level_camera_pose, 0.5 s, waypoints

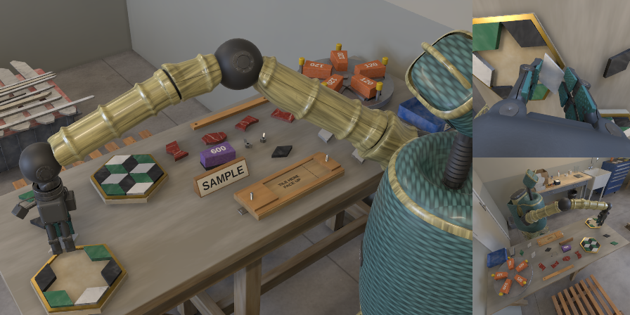R -415 962 915, 1 100 0, -27 0 96, 42. Base. Camera 1039, 0 62 79, 100 0 0
R396740479501600500473500596042 B500500500

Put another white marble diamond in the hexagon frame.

R396743477500600500489500599037
